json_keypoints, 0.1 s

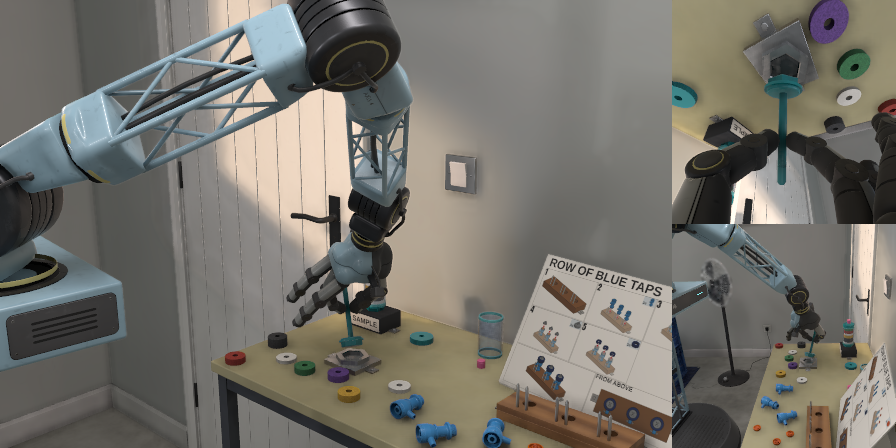R 706 75 840, 13 49 -86, -93 36 7, 6, tips 0 -17 176, 30 103 172, 0 12 177, -30 103 173. Camera -224 -1079 1387, 60 76 -25, 78 -62 -2
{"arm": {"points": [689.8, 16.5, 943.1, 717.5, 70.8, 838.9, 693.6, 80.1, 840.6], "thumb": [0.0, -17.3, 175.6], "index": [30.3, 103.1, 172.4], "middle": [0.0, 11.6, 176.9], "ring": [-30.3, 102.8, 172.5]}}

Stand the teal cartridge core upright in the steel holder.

{"arm": {"points": [674.4, -6.2, 935.1, 709.8, 61.3, 841.9, 691.6, 69.4, 843.0], "thumb": [0.0, -10.8, 173.5], "index": [30.3, 98.3, 174.6], "middle": [0.0, 2.1, 172.8], "ring": [-30.3, 97.3, 175.0]}}
